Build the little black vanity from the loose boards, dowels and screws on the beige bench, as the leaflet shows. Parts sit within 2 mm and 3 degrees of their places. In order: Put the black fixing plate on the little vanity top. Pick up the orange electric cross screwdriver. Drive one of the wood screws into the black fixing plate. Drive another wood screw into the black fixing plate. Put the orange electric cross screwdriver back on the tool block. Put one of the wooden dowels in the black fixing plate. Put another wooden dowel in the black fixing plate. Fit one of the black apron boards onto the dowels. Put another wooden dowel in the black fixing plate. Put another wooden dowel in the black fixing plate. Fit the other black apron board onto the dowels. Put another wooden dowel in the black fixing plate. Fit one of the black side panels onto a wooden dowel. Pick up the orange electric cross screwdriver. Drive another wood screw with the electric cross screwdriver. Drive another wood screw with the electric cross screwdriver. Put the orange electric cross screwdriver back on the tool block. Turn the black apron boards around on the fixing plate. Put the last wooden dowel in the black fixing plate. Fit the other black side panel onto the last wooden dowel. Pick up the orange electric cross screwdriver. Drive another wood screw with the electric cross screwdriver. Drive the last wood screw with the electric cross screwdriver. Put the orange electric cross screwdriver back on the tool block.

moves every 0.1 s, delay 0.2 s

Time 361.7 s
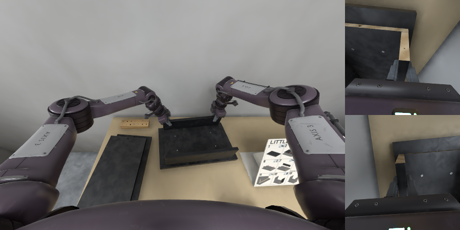C551 R576662372500600500511500401018e586559304 L501662364542591504490500599018e428570306 E500550

hold
hold
hold
hold
R501499497
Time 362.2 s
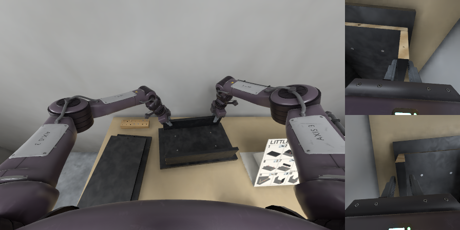C551 R576661372500600500511500401036e586559304 L502661365542590505490499599033e428570306 E500550

R500496496 L499497498
R500492495 L499492498499499500500
R500484496 L499483498
R500476497 L499477498
R499474498 L499475498
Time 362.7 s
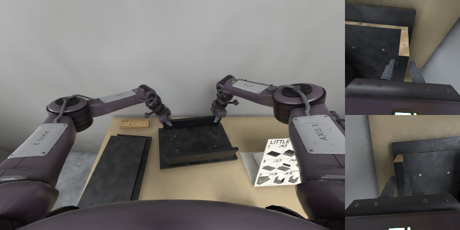C551 R576659371500600500511500401036e587557304 L501659364542591504489500599036e428569306 E500550

R499476498 L500476498
R499485498 L499485498
hold
hold
hold
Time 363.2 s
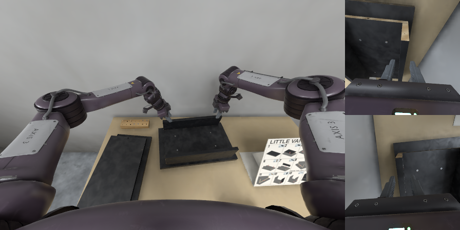C551 R576648372500600500510500401036e590551303 L501648364542591505489500599036e425564306 E500550

hold
hold
R500498497 L500499498
R500498497
hold
hold
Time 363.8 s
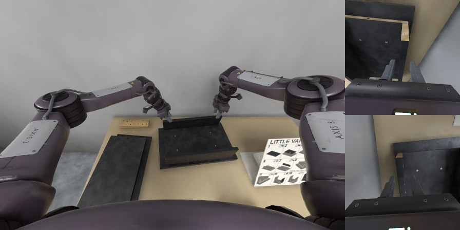C551 R576648371500600500511500401036e590551302 L501648364542591504490500599036e425564306 E500550

R505493495500502500500 L492496500501498499483
R512487491500503500500 L484492501501495499500
R521481485501505500500 L473487503501491499500
R530478480501508500500 L463483506501487499500
R539481476500510500500 L456482507500484499500
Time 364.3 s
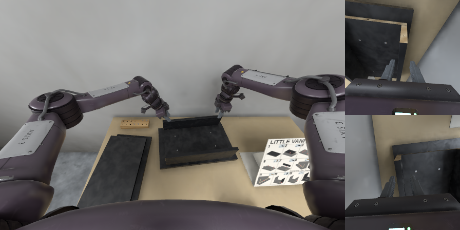C551 R579646369500600500508500400036e594549300 L498647365543590507486499599036e421564305 E500550

R543489475499510500500 L454484507500484499500e473493486
R544498474499511500500 L451489509501483499500
R543506475500511500500 L450494509501483499500
R540514477500510500500e517505483 L449497509501482499500
R534520479500508500500 L448498509501482499500
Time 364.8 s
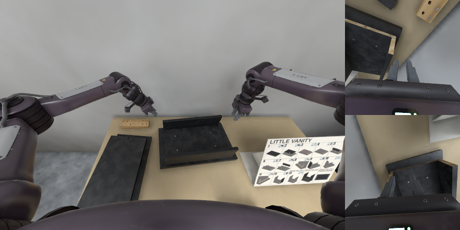C551 R600639358500600500490500400036e611545288 L475639370540589520458498591019e404561296 E500550

R525518485500506499500 L448499509501482498500
R516513490500504499500 L448500509501482499500
R507506495 L450504508501483499500e488500486
L452510508501484499500e492501491
R499499499500500500500 L457518507501485499500
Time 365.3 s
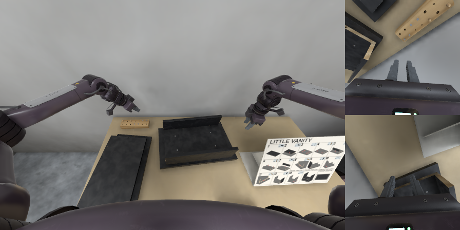C551 R616648349501600500476500403036e619549280 L446638376533588534429498571019e391562286 E500550

L462528505501487499500
L465534505501488499500
L468537505501489500500
L471537504501490500500
L473533503501491500500
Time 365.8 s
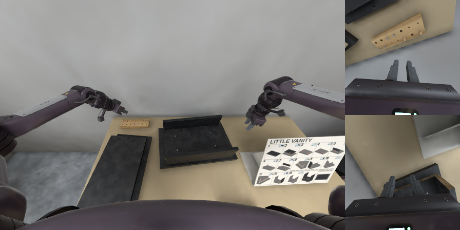C551 R617648348501600500476500403036e619549280 L423650381524587543413500549019e388566281 E500550

L480524502501493500500
L487515501501495500500
L493507500
L498501499500499500500
hold
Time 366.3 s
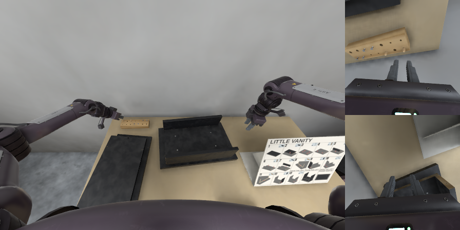C551 R617648348501600500476500403036e619549279 L411667383517586547406499535019e391573281 E500550

hold
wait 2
L501499499
R500499500
L501499499
hold
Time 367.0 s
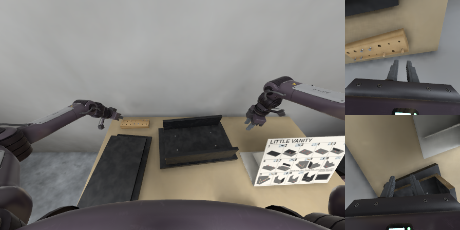C551 R617648348501600500476500403036e619549279 L410667383517586547406499535019e391574282 E500550

L500499499
hold
L500501499
L500505498
L500511498
L500516498500500499500
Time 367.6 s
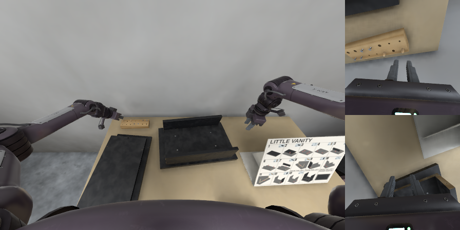C551 R617648349501600500476500403036e619549280 L411667383517586547406499535019e391574282 E500550

L500518498
L500516498
L500511499
L500507499
L500503499
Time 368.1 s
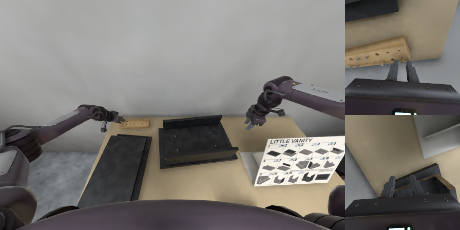C551 R617648349501600500476500403036e619549280 L411676383518586547406500535019e394578283 E500550

L500500498
hold
hold
L500499499500500500481
hold
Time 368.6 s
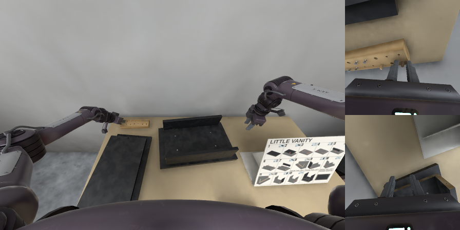C551 R617648349501600500476500403036e619549280 L411678383518586547406500535019e395579284 E500550

hold
hold
hold
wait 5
R492499499500499500500 L500497499
R483499501500497500500 L500493499e501495503
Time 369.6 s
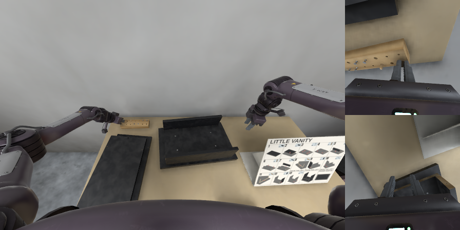C551 R617648349501600500476500403036e619549280 L411678383518586547406500535006e395579284 E500550

R471498503500494500500 L500487499e499491504
R461497505500492500500 L500483498499500500500e497491500
R453496506500490500500 L501481496497497498500e497492500
R451496506500489500500 L502481494495494496500
R450496507500489500500 L504485492492489492500
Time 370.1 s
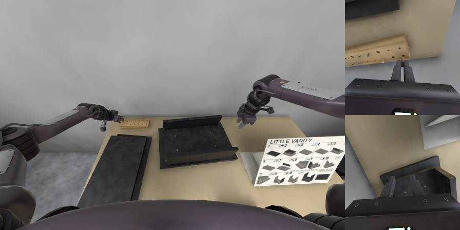C551 R603648351501600500486500401036e616548283 L411672383518587546406501534006e393576283 E500550

R450497507500490501500e477497521 L507491489488485488500
R450496507500490501500 L508495487486482485500
R451496507500489500500 L510498486485480484500
R451497506500489500500 L510499484484480484500
R451497506500490500500 L510498485484480484500
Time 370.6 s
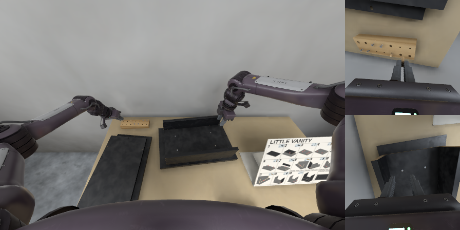C551 R575646356500600500507500400036e606547293 L414667378525591534403525505006e393574284 E500550

R451496506500490501500 L511498485484479483500
R452496507500489501500e461498518 L511497485484479484500
R454497506500490500500e461499516 L511497486485481485500
R459496506500491500500e463501513 L509497487487483486500
R469497504500493501500 L507497490490486489500
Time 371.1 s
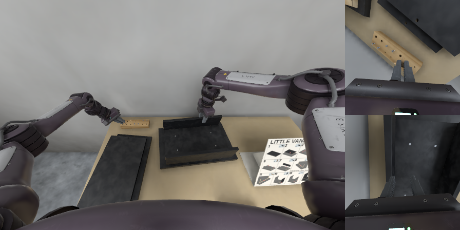C551 R548644360500600499527499404036e589546303 L420666370542588519422547458006e397576286 E500550

R481498502501496500500 L506498493493491493500
R492499500 L505498495497496497500
hold
R502499498500500501500 L501498498500500500500
hold
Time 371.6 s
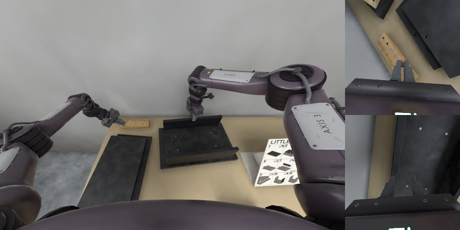C551 R535644362501600500535500406036e578547307 L422666367552584516439549438006e399579287 E500550

hold
hold
hold
L502499497
R503500498 L502498496
L502498497
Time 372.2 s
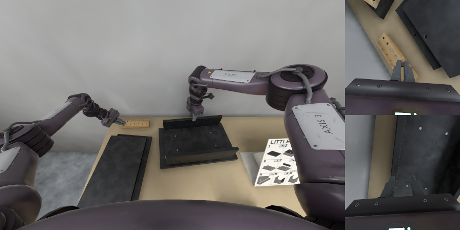C551 R535643362500600500535500406036e578547307 L422666367552584516439549438006e399579287 E500550

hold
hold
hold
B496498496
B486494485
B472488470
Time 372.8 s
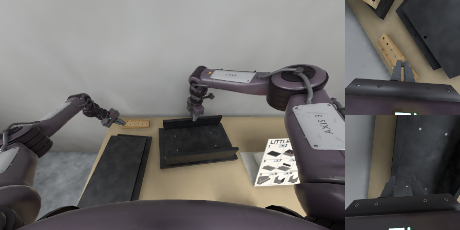C551 R536644362500600500535500406036e578547307 L422665367552584516439549438006e398579286 E500550

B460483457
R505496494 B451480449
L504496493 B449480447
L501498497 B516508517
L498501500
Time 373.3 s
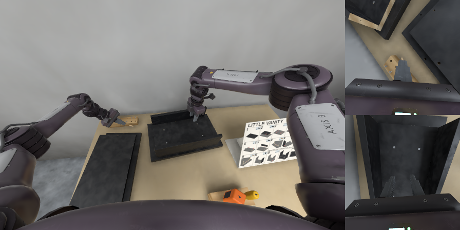C551 R536643361500600500535500406036e580546305 L423665366552584516439549438000e398578284 E500550

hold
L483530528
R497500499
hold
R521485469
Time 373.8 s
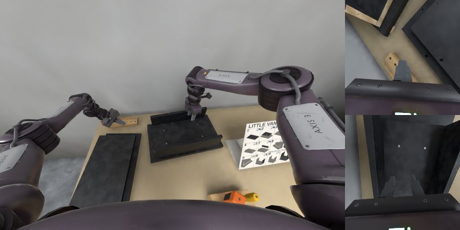C552 R535647361501600497536497407036e577547300 L422670364553584514440548437000e404578282 E500550

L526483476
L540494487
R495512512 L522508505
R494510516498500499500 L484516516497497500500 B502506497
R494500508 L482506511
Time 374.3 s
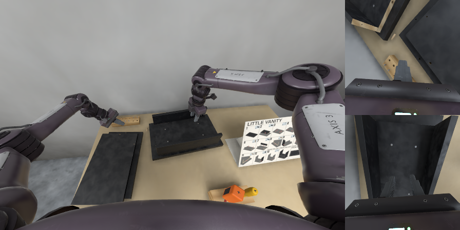C550 R536641364499600502535503406036e580546312 L423661368551584518438550439000e394579290 E500550

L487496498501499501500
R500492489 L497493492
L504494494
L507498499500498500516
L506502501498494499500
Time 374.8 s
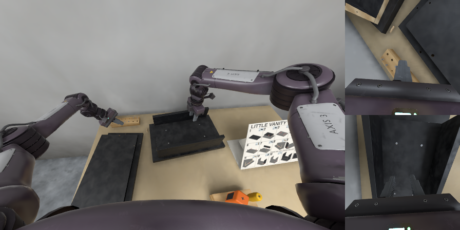C551 R536642361500600501535501407036e582546306 L420665367550585517440549437000e398578285 E500550

L506504500497488499500
L509503498495480498500
L513502496494475497500
L516502496494472497500
L516502498494472497500
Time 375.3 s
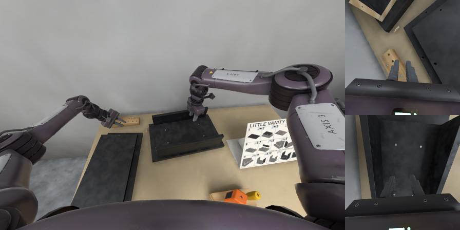C551 R536643361500600500535500406036e580546306 L422666367548585522454546424016e394581280 E500550

L513502499495478497500
L511502500496483498500e506517495
L510502500496484498500e515530492
L510502498496484498500e524541490
L510502497496484499500e532545489
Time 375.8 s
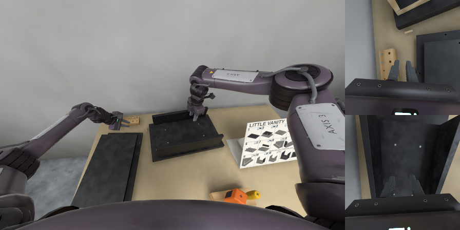C551 R536643362499600501535501406036e580546306 L429668367540586533494538408016e391588272 E500550

L509502497496483498500e539544491
L510502498495480498500e547541492
L512503499494476498500e559540493
L514504498493472498500e565535493
L515504497493470497500e561526491
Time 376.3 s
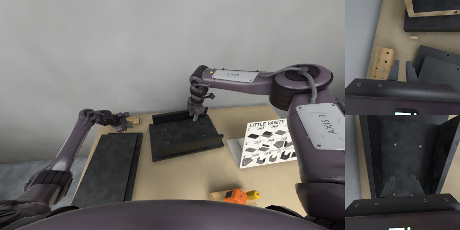C551 R536643362500600501535501406036e580546307 L434670366531587537527530408016e410612265 E500550

L514503497493469497500e550517490
L514503497492469498500e539510490
L515502498493469498500e529506491
L516502498493470497500e520504493
L516502497493470498500e513502497
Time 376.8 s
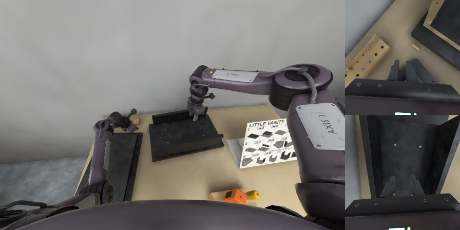C551 R536643362499600501535501406036e579546307 L441673364515592537574514434016e439625258 E500550

R500499499 L515502497493470498500e509500501
L515503496494470498500e507498507
L515503496494471498500e506496512
L513503496494474498500e506495515
L509502497495481498500e505495515
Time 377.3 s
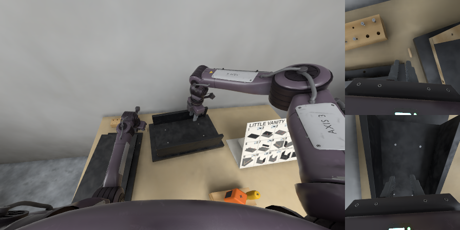C551 R536643362499600501535501406036e579546307 L450676362501596527599503484016e448626256 E500550

L506501498497488499500e504496511
L502500498499494500500e503497507
L500499499
hold
hold
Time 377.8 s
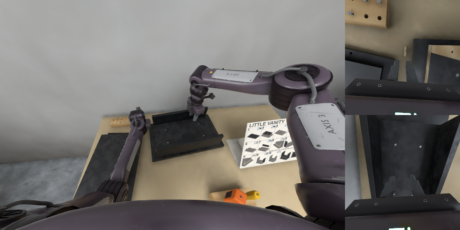C551 R536643362499600501535501406036e579546306 L455677361497598520599500515016e450625260 E500550

hold
hold
L499499500
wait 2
L500500500500500500497
L501502501
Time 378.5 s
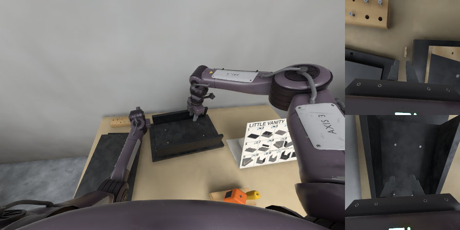C551 R536643362499600501535501406036e579546306 L455677361497598520599500515016e450625261 E500550

L502504501501499500500
L502506502
L502507503500499499500
L502507504e510496509
L502507502501499500500e511496508
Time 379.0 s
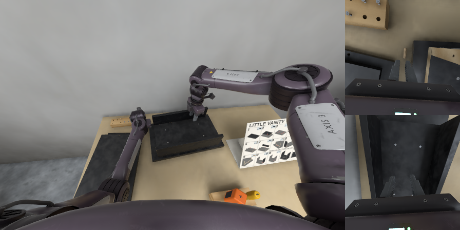C551 R536643362499600501535501406036e579546306 L455679362496598520599500516013e451624262 E500550

L501507501
L500507501
L500506500
L499504500e506497507
hold
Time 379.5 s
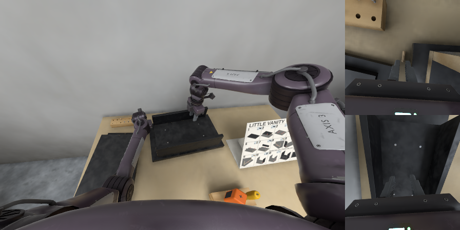C551 R536643362499600501535501406036e579546306 L456684364497598521598500517013e455623264 E500550

hold
hold
L500499499
hold
L500500499
L500502499
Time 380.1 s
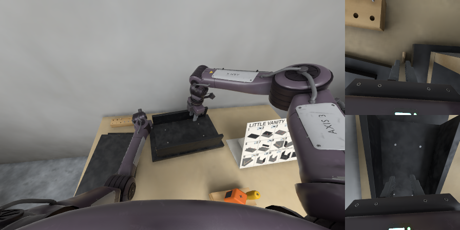C551 R536642362499600501535501406036e579546306 L456685364497598521599500517013e457623265 E500550

L499503500e506496507
L499504500e507495508
L500504499
L500503499
hold
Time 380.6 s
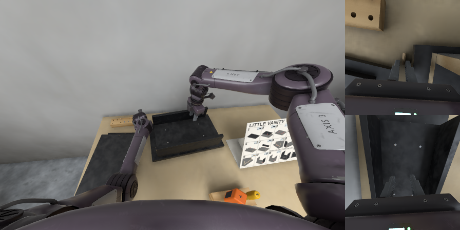C551 R536643362499600501535501406036e579546306 L456687365497598521598500517013e459622265 E500550

L500500499500500500487
hold
hold
hold
hold
hold
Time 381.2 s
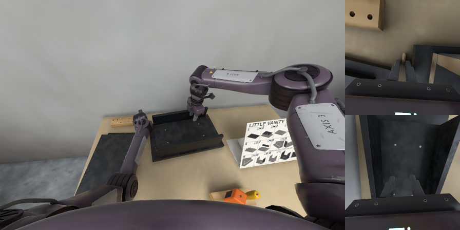C551 R536643362499600501535501406036e579546307 L456687365496598521598500517008e459622266 E500550

hold
hold
L500496498
L500492497
L500486496
L500482495e500499503
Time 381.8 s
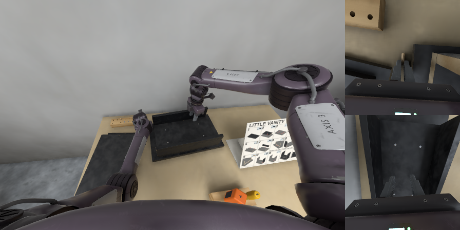C551 R536643362499600500535501406036e579546306 L456687365497598521598500517006e459622265 E500550

L500480495e499498504
L501480495e497498505
L500485496e497498505
L500490498e498498506
L500495498e500498505
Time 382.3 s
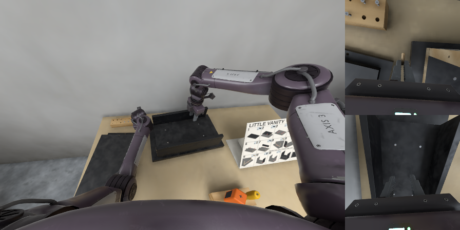C551 R536643362499600501535501406036e579546307 L456677363497598521598500517006e458623265 E500550

hold
L500499499
hold
R500499497500500501500 L500498498500501500500
R499499490499501503500 L500493493500502500500
R497499480498502506500 L502487486500504500500
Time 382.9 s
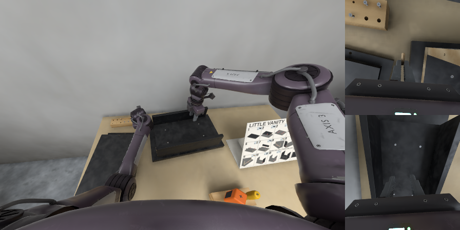C551 R536643362499600501535501406036e579546306 L456676362497598521598500517006e457622265 E500550

R495499465497504511500 L505477477500507500500
R494499453495506515500 L507468469500510500500
R493499446494507518500 L509464463500512500500
R493500446494507518500e546514470 L509464461499513500500
R494507455495506515500 L508465461499514500500
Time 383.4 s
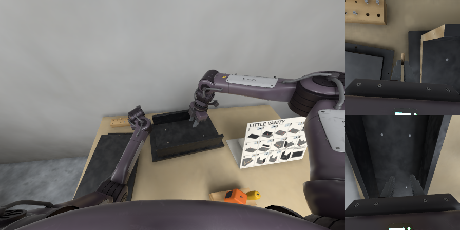C551 R534642348483599496529501404036e595548300 L458666353499598522600500506006e447626258 E500550

R494514466496504512500 L505468463499515500500
R496517480498502507500 L497479464499519500500
R498516491499501503500 L489490466499523500500
R499509497 L482501467499527500500
L478509469500530500500
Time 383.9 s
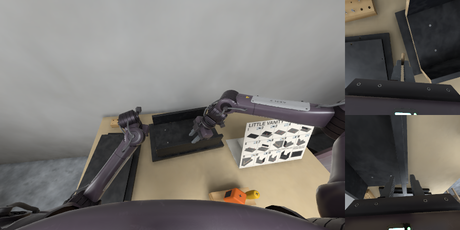C551 R530648328459591492520501402036e612557288 L461649333505598521597500477006e427626250 E500550

R500499499 L481514477500530500500
L488518489500529501500
L500524507500527501500
L510529522500524501500
L516531532500522501500
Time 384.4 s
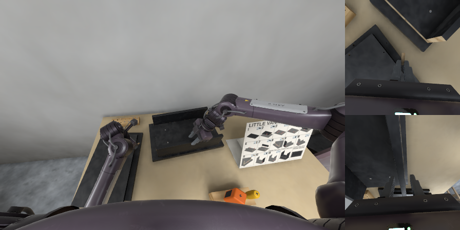C551 R530650327458591492520500402036e612558289 L452655320515598515571500430006e436629232 E500550

L519531535501522500500
L519530534501521500500
L518527531501519500500
L513519523501514500500
L506508511
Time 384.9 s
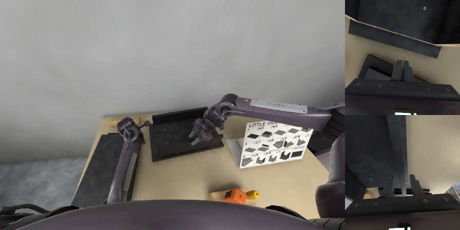C551 R530650327458591492520500402036e612558288 L460672336519598507535500406006e455628246 E500550

L500501502501501500500
hold
hold
hold
hold
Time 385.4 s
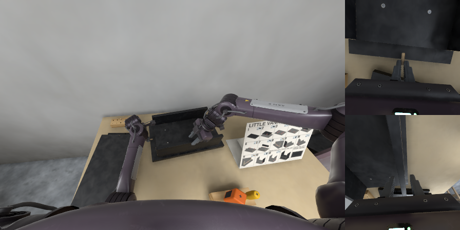C551 R530650327458591492520500402036e612558288 L464677342520598505522500403006e459627252 E500550

hold
R499500499
R498500499
hold
R499499499
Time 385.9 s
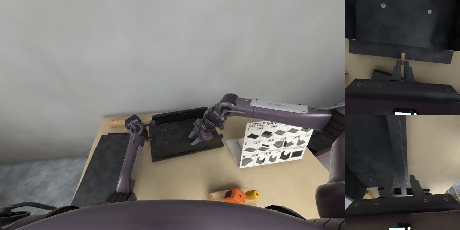C551 R530651327458591492520500402036e612558288 L464677342520598505523500403006e459627252 E500550

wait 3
Le499500508
hold
Le499498511
Le500496513
Le500496513
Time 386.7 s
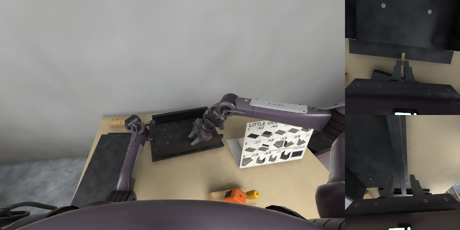C551 R530650327458591492520500402036e612558288 L464677342520598505523501403006e459626253 E500550

hold
hold
hold
L500500499497500499500
L501501500494500498500
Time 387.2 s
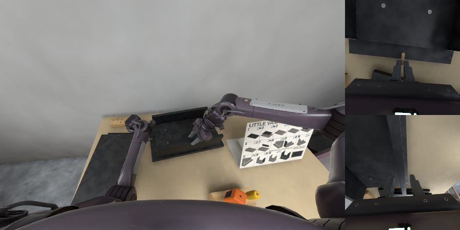C551 R530650327458591492520500402036e612558288 L464677342520598505523500403006e458625257 E500550

L501502501490501498500
L501503501486501497500
L501503501485501496500
L501503501485501496500
L501501500489501497500
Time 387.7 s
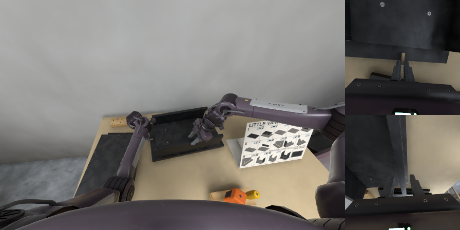C551 R530650327458591492520500402036e612558288 L465678343523597490521485404006e455623265 E500550

L501500499493501498500
hold
L500499499499500500500
hold
hold
